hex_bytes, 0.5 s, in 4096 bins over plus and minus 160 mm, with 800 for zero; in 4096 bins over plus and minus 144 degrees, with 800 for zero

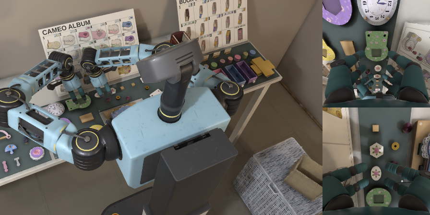R -120 1171 933, 20 97 10, 46 0 -89, 31, tips 19 -23 109, 19 24 109, -19 23 109, -19 -23 109. L -220 1135 873, 19 98 9, -46 0 89, 48, tips 19 32 131, 19 -32 131, -19 -32 131, -19 32 131. Base. Camera 1204, 10 80 59, 99 -12 0

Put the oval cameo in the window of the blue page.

7F4800863800800800B9D80080080080080080080080080080080080080080080080080080090A800800800800800800800800800800800800800800800
